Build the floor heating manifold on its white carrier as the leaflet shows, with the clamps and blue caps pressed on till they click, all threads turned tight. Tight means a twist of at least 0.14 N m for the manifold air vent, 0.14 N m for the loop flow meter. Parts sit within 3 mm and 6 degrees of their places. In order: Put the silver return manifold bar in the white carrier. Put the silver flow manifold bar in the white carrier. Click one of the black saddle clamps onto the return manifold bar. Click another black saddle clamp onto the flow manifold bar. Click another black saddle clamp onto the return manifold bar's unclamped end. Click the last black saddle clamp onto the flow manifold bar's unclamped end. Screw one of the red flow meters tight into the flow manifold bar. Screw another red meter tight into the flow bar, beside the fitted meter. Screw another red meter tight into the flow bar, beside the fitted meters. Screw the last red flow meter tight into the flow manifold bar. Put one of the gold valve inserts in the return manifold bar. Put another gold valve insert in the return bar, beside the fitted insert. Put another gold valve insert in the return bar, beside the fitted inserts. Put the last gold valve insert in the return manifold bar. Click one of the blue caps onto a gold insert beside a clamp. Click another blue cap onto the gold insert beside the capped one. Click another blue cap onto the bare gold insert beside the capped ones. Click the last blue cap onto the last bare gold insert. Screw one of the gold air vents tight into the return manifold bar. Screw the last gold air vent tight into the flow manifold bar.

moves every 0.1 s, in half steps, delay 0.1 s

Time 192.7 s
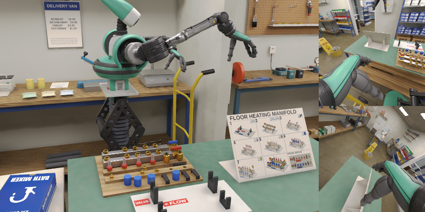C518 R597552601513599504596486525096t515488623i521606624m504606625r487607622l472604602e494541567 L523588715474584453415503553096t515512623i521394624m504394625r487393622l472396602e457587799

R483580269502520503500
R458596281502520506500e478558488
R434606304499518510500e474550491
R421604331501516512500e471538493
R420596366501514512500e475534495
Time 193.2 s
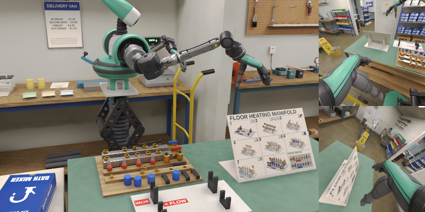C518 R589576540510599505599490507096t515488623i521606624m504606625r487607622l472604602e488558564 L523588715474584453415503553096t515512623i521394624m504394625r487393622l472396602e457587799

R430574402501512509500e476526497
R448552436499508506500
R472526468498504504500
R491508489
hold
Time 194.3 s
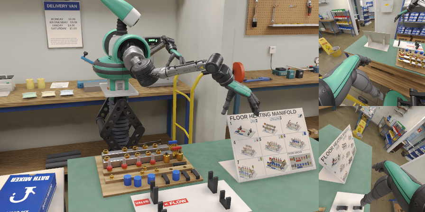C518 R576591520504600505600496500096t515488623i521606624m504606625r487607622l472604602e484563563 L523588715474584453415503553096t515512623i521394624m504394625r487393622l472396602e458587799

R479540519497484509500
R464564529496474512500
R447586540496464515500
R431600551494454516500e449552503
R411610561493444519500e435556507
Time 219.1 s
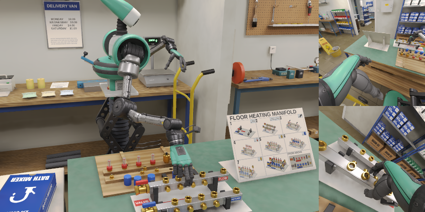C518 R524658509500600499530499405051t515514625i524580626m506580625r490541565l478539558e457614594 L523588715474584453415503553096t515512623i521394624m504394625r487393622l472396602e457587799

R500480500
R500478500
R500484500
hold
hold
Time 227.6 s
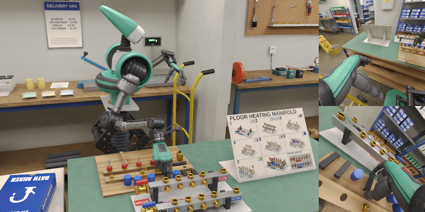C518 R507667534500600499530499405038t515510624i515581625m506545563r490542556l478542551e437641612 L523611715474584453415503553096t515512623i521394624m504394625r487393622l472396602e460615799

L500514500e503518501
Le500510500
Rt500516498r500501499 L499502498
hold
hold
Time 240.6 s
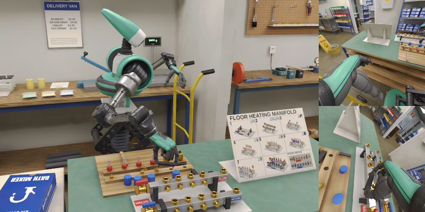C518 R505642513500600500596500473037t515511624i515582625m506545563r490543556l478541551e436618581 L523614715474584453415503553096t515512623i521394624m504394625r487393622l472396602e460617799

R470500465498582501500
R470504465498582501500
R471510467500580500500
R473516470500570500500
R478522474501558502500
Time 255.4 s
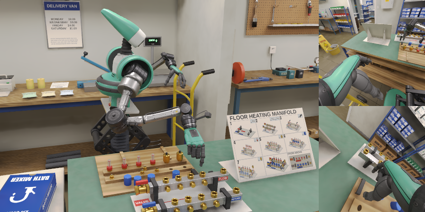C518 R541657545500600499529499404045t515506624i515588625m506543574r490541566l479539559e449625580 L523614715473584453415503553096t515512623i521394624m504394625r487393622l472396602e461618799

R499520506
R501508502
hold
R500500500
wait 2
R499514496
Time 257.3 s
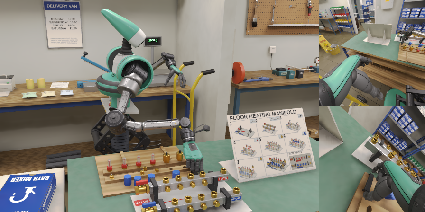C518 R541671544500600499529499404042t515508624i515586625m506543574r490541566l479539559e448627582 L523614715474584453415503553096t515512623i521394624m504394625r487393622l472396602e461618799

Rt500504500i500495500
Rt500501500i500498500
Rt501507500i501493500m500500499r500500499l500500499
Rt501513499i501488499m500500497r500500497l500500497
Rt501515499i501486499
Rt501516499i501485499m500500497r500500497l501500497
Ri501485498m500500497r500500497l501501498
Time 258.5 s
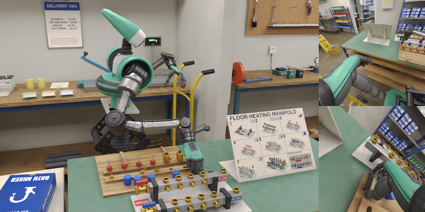C518 R541671544500600499529499404037t515511625i515582625m506543567r490541559l479540553e449627582 L523614715474584453415503553096t515512623i521394624m504394625r487393622l472396602e461618799

R500476500m500500497l500501498
R502456496m500501498r499501498e504486488
R506438491
R512424475
R523418456m500501499r500501499l500501499
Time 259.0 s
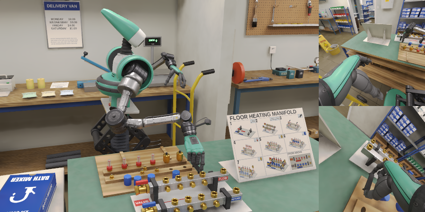C518 R542659541500600499529499404037t515511625i515582625m506544564r490542556l478541551e451625579 L523614715474584453415503553096t515512623i521394624m504394625r487393622l472396602e460617799

R536424435
R545440420e563462461
R546464414
R542486422
R531504441
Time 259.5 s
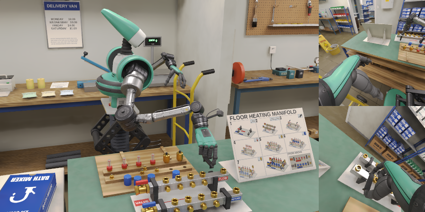C518 R553646522500600500530500404037t515511625i515582625m506545563r490543556l478542550e466617571 L523614715474584453415503553096t515512623i521394624m504394625r487393622l472396602e460618799

R518516466
R507518486
R501512494
hold
hold
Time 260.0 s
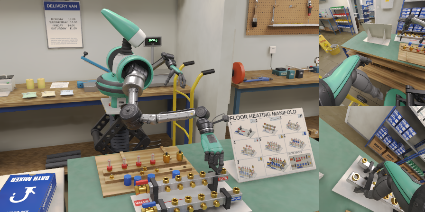C518 R555649517500600499529499404037t515511625i515582625m506545563r490543556l478542550e468616571 L523614715474584453415503553096t515512623i521394624m504394625r487393622l472396602e460617799

R500500500
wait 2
R498512504502500499500t501524496i502477496m500500501r500500501l500500501
R496524508502500496500t502534493i503468493
R496528505502500496500t502535492i503467492
R498524501t502535492i504466492m500500499r500501499
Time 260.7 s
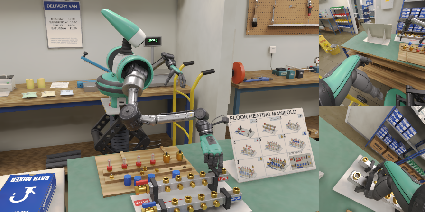C518 R555652518501600500530500404037t515512625i515581625m506545564r490542557l478542551e467618572 L523614715474584453415503553096t515512623i521394624m504394625r487393622l472396602e461618799

R500522500e496500501
R501522502
R498524501
R497532499
hold
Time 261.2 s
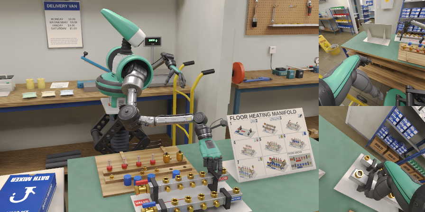C518 R555655518503600500530499404036t513513624i516582625m506545562r490543556l478542551e467618572 L523614716474584453415503553096t515512623i521394624m504394625r487393622l472396602e460617799

hold
hold
R499518498
R499510498
R499502498
R500496500
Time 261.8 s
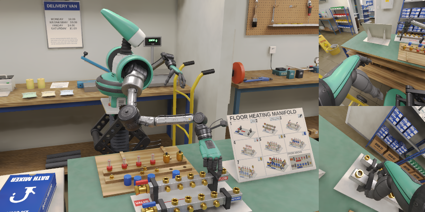C518 R555655518502600500529499404036t513513624i516582625m506545562r490543556l478542551e467618572 L523614715474584453415503553096t515512623i521394624m504394625r487393622l472396602e460618799

R500494500
R500494500
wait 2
R500496500t502518498i501482498
R500498500t499500500i500499500
R498500501t500499500i500501500
Rt500499500i500502500
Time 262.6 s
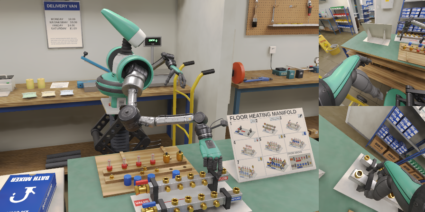C518 R555655518502600500529500404039t513510625i517583625m506545562r490543556l478542551e467618572 L523614715474584453415503553096t515512623i521394624m504394625r487393622l472396602e460617799

R498490501t500499500i500502500
R500478500t500498500i500502500
R501472502499500503500t501493500i500506500m500499504r500498504l501498502
R501476502498500504500t501495500i499504500m500498507r500499503l500499503
R500486500498502504500t501498500i499501500m500499508r500498507l501498505
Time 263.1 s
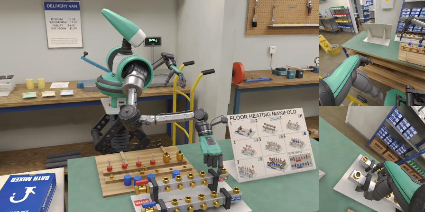C518 R555651518501600500529500404046t514506625i517588626m506544565r490542558l478541552e467617571 L523614715474584453415503553096t515512623i521394624m504394625r487393622l472396602e460617799

R499494498i499499500m500500506r500500504
Ri499499500m500500505r500500504l500500502
Rr500500502l500500502
Rr500500502
Rl501499503
Rr500500501l500500501
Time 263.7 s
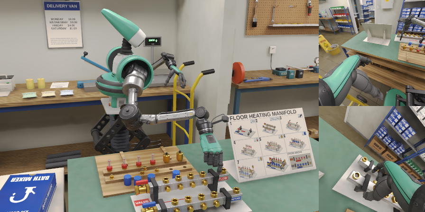C518 R555650518500600499529499404045t515505625i515588625m506543574r490541565l479539559e468616571 L523614715474584453415503553096t515512623i521394624m504394625r487393622l472396602e460617799

Rt500499500i501503500m500500504
Rt500493500i503509500m499502521
Rt500487499i506511500m499523542r500499501
Rt500485499i506511500m500555545l501500501
Rt500489498i505507499m501554528
Ri503506499m501537509
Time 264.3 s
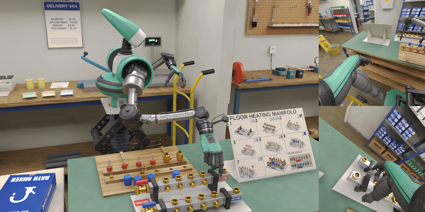C518 R555650518500600499529499404084t515491624i521602625m505579623r490540566l479539559e468616571 L523614715474584453415503553096t515512623i521394624m504394625r487393622l472396602e460617799

Rm501517500
hold
hold
hold
R489490509500488500500t500504501i500496501m500500499
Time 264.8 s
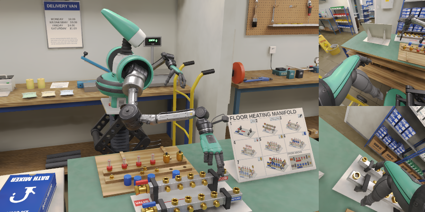C518 R555650518500600499529499404096t515488623i523606624m506606626r490540566l479539560e468616571 L523614715474584453415503553096t515512623i521394624m504394625r487393622l472396602e460617799

R477480520500476500500t500513502i500491501m500494500
R459478532500460500500t500518502i500486501m500488500e437512513
R443482540500446500500i500488500m500487500e418514521
R426486551501432502500t500511500i500489500m500488500e402516534
R419488559501422502500t500511500i500489500m500488500e398514541
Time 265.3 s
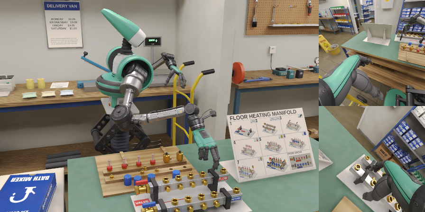C518 R545646525500600499558499419071t515505625i523590625m506593625r490540566l479539560e451620576 L523614715473584453415503553096t515512623i521394624m504394625r487393622l472396602e460617799

R415492564503416501500t500506500i500488500m500488500e401506546
R413496565503416501500t500505500i500496500m500488500
R413496565502416499500i500495500m500495500
R412500563503416501500t500502500m500496500e441502544
R412502563503414501500t500503500e465518545
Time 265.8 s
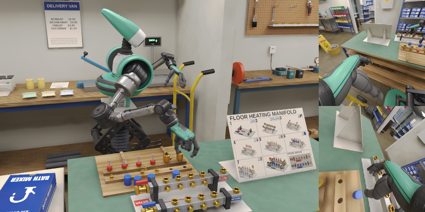C518 R523644542500600498598500479049t515514625i523578626m506578625r490540566l479539560e429620588 L523614715473584453415503553096t515512623i521394624m504394625r487393622l472396602e460617799

R413504565503414501500t501506499i500497499m500496499l500500499e475516538
R414508566503414501500t500501500i500499500m500499500l500499500
R417510563504418502500t500501500m500501500
R426512554504428502500t500499500i500501500
R439516545504438502500m500501500
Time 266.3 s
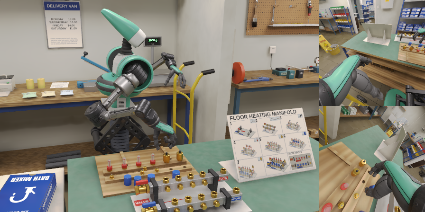C518 R501645558500600498586501550043t515517625i523576625m506576625r490540566l479538560e421621596 L523614715474584453415503553096t515512623i521394624m504394625r487393622l472396602e461617799

R457518533504456502500l500501500
R473518520503472501500
R486514512503486501500
hold
hold
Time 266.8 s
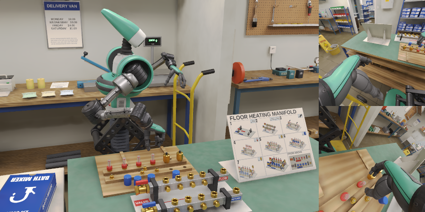C518 R492649565500600499568500573044t515517624i523576625m506577625r490540566l479539560e419620598 L523614715474584453415503553096t515512623i521394624m504394625r487393622l472396602e460617799

R500500500
hold
hold
R499516498t500505500i500496500m500495500
R498532497
R498540497i500496500m500495500
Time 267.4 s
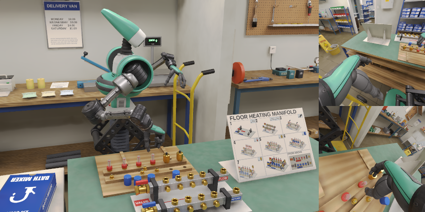C518 R492652564500600500568500573040t515520624i523574625m506574625r490540566l478539560e419621599 L523614715474584453415503553096t515512623i521394624m504394625r487393622l472396602e460617799

R499540498t500504500i500496500m500495500
R500536500t500504500i500496500m500495500
R500528500t500504500i500496500m500495500
R500514500t500504500i500496500m500495500
Rt500504500i500496500m500495500
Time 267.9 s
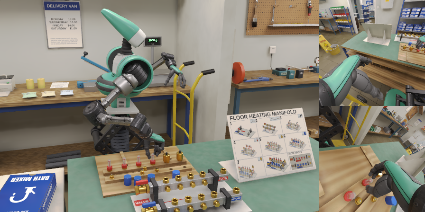C518 R492661564500600500568500573025t515526624i523567625m506566625r490540566l478539560e420623601 L523614715474584453415503553096t515512623i521394624m504394625r487393622l472396602e460617799

R500500500t500504500i500496500m500495500
Rt500504500i500496500m500495500
Rt500504500i500496500m500495500
Rt500504500i500496500m500495500
Rt500504500i500496500m500495500
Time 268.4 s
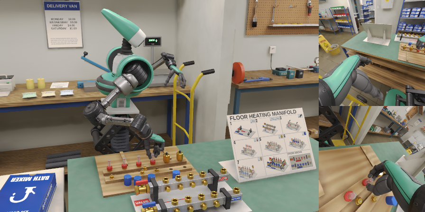C518 R492661564500600500568500573012t515532624i523561625m506558625r490540566l478539560e420623601 L523614715474584453415503553096t515512623i521394624m504394625r487393622l472396602e460617799

Rt500505500i500496500m500495500
Rt499500500i500496500m500500499
Ri500496500m500501499
Rt500505499i500499500m500497499
Rt501510498i500499499m500494499r500500498l500500498
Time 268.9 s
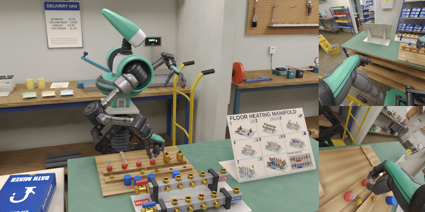C518 R492661564500600500568500573010t515532625i524557626m507557625r490540566l478539560e420623601 L523614715474584453415503553096t515512623i521394624m504394625r487393622l472396602e460617799

Rt501509498m500495499r500500497
Rt500507498l501500497
Ri499498499r500500497
Rl501501498
hold
R500496500t500507498r500501498l500501498
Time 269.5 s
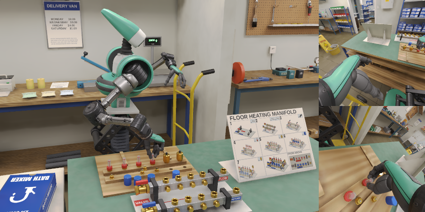C518 R492661564500600500568500573008t515534625i523558625m507556626r490540561l479540556e420623601 L523614715474584453415503553096t515512623i521394624m504394625r487393622l472396602e460617799

R500482500
R502462496
R516444484498502501500i500497499m499495498r499501499l500500499
R532436469498504501500
R557438445500508500500r500501499
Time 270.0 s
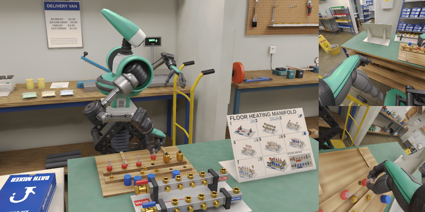C518 R495650561499600499569501572008t516534625i524558625m506556626r490542559l479541554e422620595 L523614715474584453415503553096t515512623i521394624m504394625r487393622l472396602e460617799

R576444426502510499500t500508498
R588452415500512500500r500500499l500500499
R591458413500514500500
R592464410497514499500r500500499
R593470409497514499500
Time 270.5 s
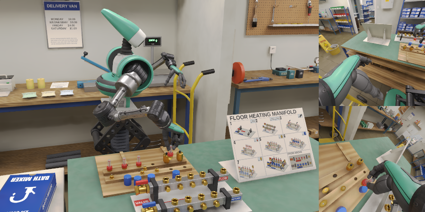C518 R517638540499600500577500564008t516534625i524558625m506556626r490542558l478541553e442613575 L523614715474584453415503553096t515512623i521394624m504394625r487393622l472396602e460618799

R593476409497514499500e598448445
R592482410497514499500e602444454
R583492419497512499500e598444466
R570500432497510499500
R547506452497508499500
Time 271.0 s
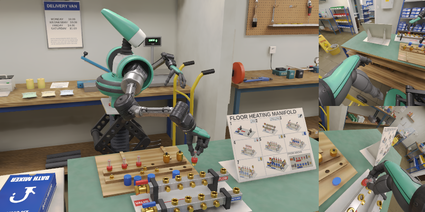C518 R539635518499600501583500555007t516534625i524558625m506556626r490542558l478541553e468599564 L523614715474584453415503553096t515512623i521394624m504394625r487393622l472396602e460618799

R528512470497506499500
R512512485
hold
R501500497
hold
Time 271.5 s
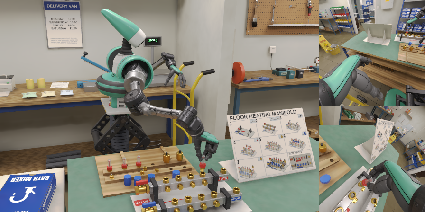C518 R543637514499600500585501553007t516534625i524558625m506556626r490542558l478541553e475596563 L523614715474584453415503553096t515512623i521394624m504394625r487393622l472396602e461618799

R500500500
hold
R498502501499500498500
R498508501498500497500
R499516503497500492500
R501520502
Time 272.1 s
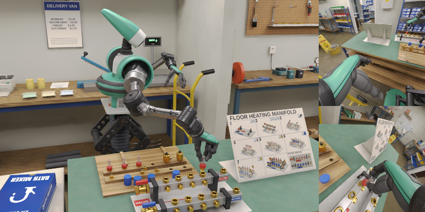C518 R543638514501600498585500553007t516534625i524558625m506556626r490542558l478541553e473598564 L523614715474584453415503553096t515512623i521394624m504394625r487393622l472396602e461618799

R501520502499502498500
R500512500500508500500
R500504500500518500500
R498502501500538500500
R500502500500560500500
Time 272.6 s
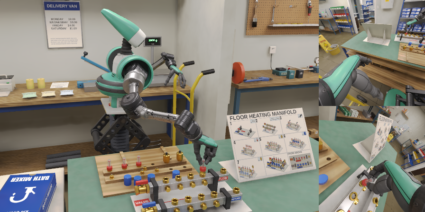C518 R543641515503600497589499545007t515534625i524558625m506555626r490542558l478541553e468602565 L523614715474584453415503553096t515512623i521394624m504394625r487393622l472396602e461618799

R497504499500584500500e418532518
R498504501500602500500t502508498r499501499e421536526
R498502501501612497500e446554534
R499502503501614497500e475554531
R501504502502616499500t503507498i499496499
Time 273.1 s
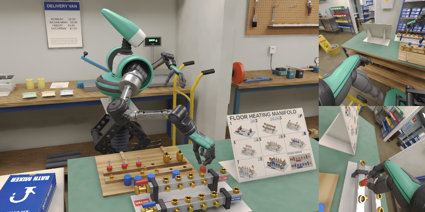C518 R543641515500600496594498465007t514535624i524558625m506556626r490543557l478541553e453613571 L523614715474584453415503553096t515512623i521394624m504394625r487393622l472396602e460617799

R501502502502616499500
R501502502500616500500
R501502502500614500500
R501502502500614500500e568476479
R501502502500616500500
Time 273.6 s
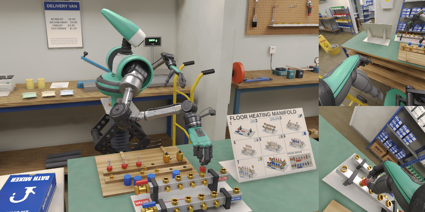C518 R543641515499600498520499402007t515535624i524558625m506556626r489543557l478541553e463613570 L523614715474584453415503553096t515512623i521394624m504394625r487393622l472396602e460617799

R501502502500616500500e592460480
R503502501500614500500
R503502501500608500500e595448492
R502502499500602500500e587420490
R499502498500586500500e573408490
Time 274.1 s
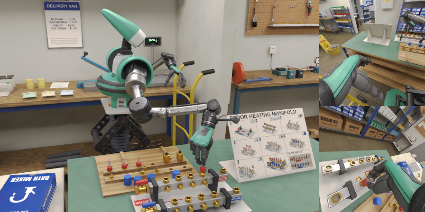C518 R543642515500600499429499430006t515536624i524558625m506556626r489543557l478541553e485600566 L523614715474584453415503553096t515512623i521394624m504394625r487393622l472396602e460617799

R499500498500568500500
R499500498502542499500
R499498498502518499500
Rt503506499
R499500498t503505499i499497499m500496498r500500501
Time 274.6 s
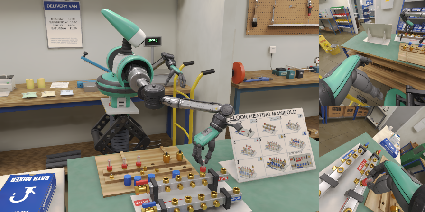C518 R543642515500600500407499465007t515535624i524558625m506555626r489543557l478541553e494590566 L523614715474584453415503553096t515512623i521394624m504394625r487393622l472396602e460618799

Rr500499501l501500501
hold
R499500498500498500500t501502500i500499500m500499500
R499502498500496500500t499500500i501500500m500501500r500501499l500500499
R500504500500480500500t500499500i500501500
